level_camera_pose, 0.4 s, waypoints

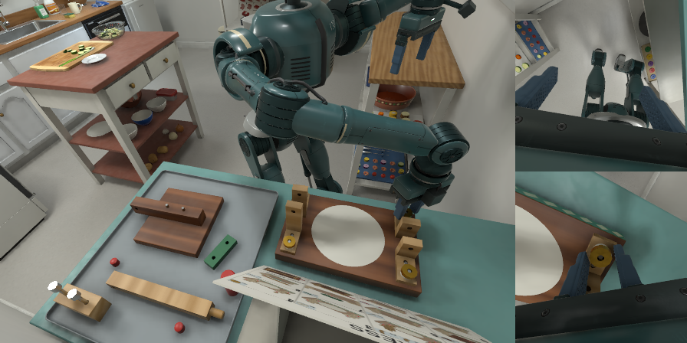R 307 538 372, 0 100 1, 95 0 32, 34. L 381 327 710, 0 100 0, -81 0 -59, 110. Base. Camera 613, -7 70 71, 100 10 0
R577634343500600501595500532034 L595582428500600500419500441110 B500500500

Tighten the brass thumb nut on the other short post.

R577634343500600499536500593034
